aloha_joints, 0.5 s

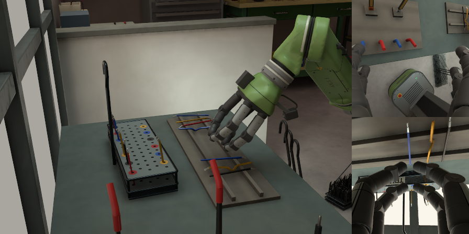R joints 10 -5 19 118 21 -118 -28, 513 -352 66, 49 -41 -77, 64 77 0, 8, tips 18 -12 147, 18 12 147, -18 12 147, -18 -12 147. L joints -2 33 12 86 153 155 -167, 601 38 140, 11 -58 -81, -59 -69 41, 126, tips 18 74 147, 18 -74 147, -18 -74 147, -18 74 147. Torso joints 659. Base. Camera 1067 92 394, -65 -67 -37, -71 70 -3
[-0.029, 0.580, 0.207, 1.500, 2.673, 2.710, -2.906, 1.00, 0.018, 0.074, 0.147, 0.018, -0.074, 0.147, -0.018, -0.074, 0.147, -0.018, 0.074, 0.147, 0.167, -0.089, 0.329, 2.063, 0.361, -2.056, -0.492, 0.06, 0.018, -0.012, 0.147, 0.018, 0.012, 0.147, -0.018, 0.012, 0.147, -0.018, -0.012, 0.147, 0.659, 0.000, 0.000, 0.000]

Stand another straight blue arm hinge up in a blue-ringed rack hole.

[-0.029, 0.580, 0.208, 1.501, 2.672, 2.711, -2.906, 1.00, 0.018, 0.074, 0.147, 0.018, -0.074, 0.147, -0.018, -0.074, 0.147, -0.018, 0.074, 0.147, 0.176, -0.114, 0.293, 2.065, 0.324, -1.957, -0.540, 0.06, 0.018, -0.012, 0.147, 0.018, 0.012, 0.147, -0.018, 0.012, 0.147, -0.018, -0.012, 0.147, 0.659, 0.000, 0.000, 0.000]
